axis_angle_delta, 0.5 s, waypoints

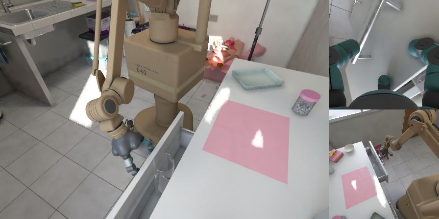R 590 307 727, -7 49 -87, -13 86 50, 76, tips 0 -49 120, 42 24 120, -42 24 119. Camera 825 593 1280, -60 -44 -67, -59 80 0

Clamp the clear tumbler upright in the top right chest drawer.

position: -0.1 0.4 0.0; rotation: 0.68 -0.30 -0.67 0.2; gripper: 7.7; thumb: 0.0 0.0 0.0; index: 0.0 0.0 -0.1; middle: 0.0 0.0 0.0
